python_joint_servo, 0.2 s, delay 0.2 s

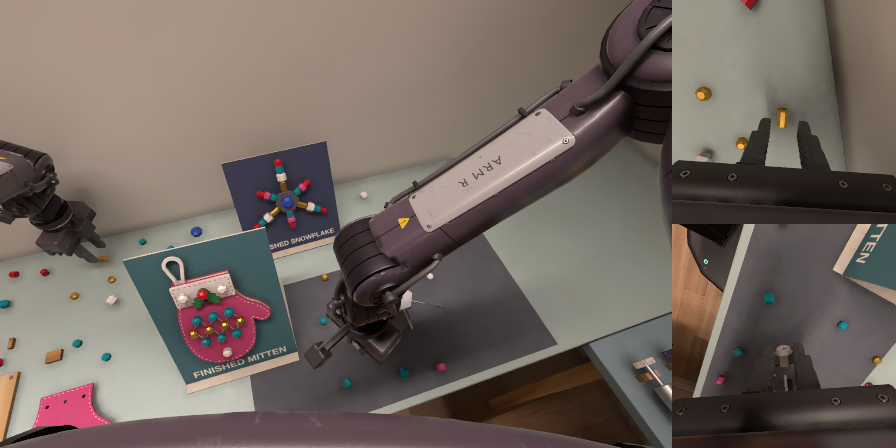R joints 107 6 -129 123 -50 -3 -119, 296 -31 916, -1 0 -100, 66 75 0, 19. L joints 78 49 -125 36 -55 29 -3, 508 578 841, 0 -1 -100, 100 -2 0, 29. Torso joints 807. Base. Head 2 54. Camera 129 5 1508, 58 1 -82, 3 -100 0
right.servo_j([1.873, 0.105, -2.249, 2.140, -0.867, -0.059, -2.083])
right.gripper.move(0.019)
left.servo_j([1.365, 0.850, -2.174, 0.621, -0.952, 0.500, -0.044])
left.gripper.move(0.029)
torso.move(0.807)
base.move(0.000, 0.000, 0.000)
head.move(0.028, 0.949)

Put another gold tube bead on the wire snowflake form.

right.servo_j([1.878, 0.125, -2.268, 2.140, -0.857, -0.068, -2.117])
right.gripper.move(0.000)
left.servo_j([1.313, 0.816, -2.172, 0.565, -0.921, 0.518, -0.027])
